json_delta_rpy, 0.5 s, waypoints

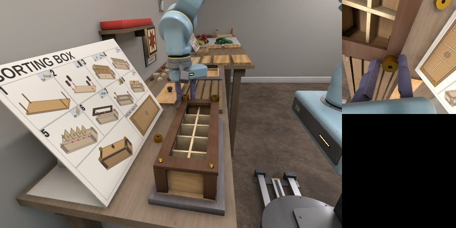R 545 59 84, 0 1 -100, 86 50 1, 33. Base. Camera 443 574 297, 23 -86 -46, -97 -22 -7

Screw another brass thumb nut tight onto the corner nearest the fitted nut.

{"arm": {"position": {"x": -13.3, "y": 4.0, "z": 1.1}, "rotation": {"roll": -0.5, "pitch": 0.1, "yaw": 64.2}}, "base": {"forward": 0.0, "left": 0.3, "turn_left": 0.0}}
